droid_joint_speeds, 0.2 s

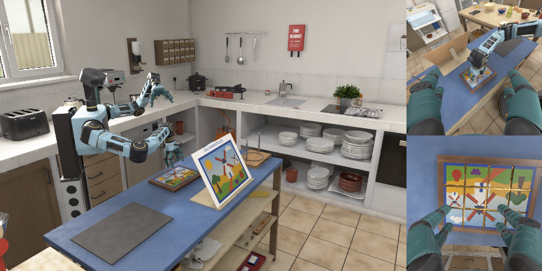R joints 70 29 -73 96 -119 100 15, 514 -117 98, 17 -11 -98, -69 -72 -3, 80, tips 19 -48 131, 19 48 131, -19 49 131, -19 -48 131. L joints 77 39 -31 100 -73 89 -115, 465 85 436, 15 -80 -57, -99 -9 -13, 112, tips 19 66 131, 19 -66 131, -19 -66 131, -19 66 131. Torso joints 726. Base. Camera 389 -1820 848, 17 93 -32, 98 -18 -2

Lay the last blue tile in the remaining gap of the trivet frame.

[0.25, 0.14, -0.05, 0.30, -0.06, 0.08, -0.51, 0.28, 0.000, 0.000, 0.000, 0.000, 0.000, 0.000, 0.000, 0.000, 0.000, 0.000, 0.000, 0.000, 0.00, 0.00, 0.00, 0.00, 0.00, 0.00, 0.00, 0.00, 0.000, 0.000, 0.000, 0.000, 0.000, 0.000, 0.000, 0.000, 0.000, 0.000, 0.000, 0.000, 0.000, 0.000, 0.000, 0.00]
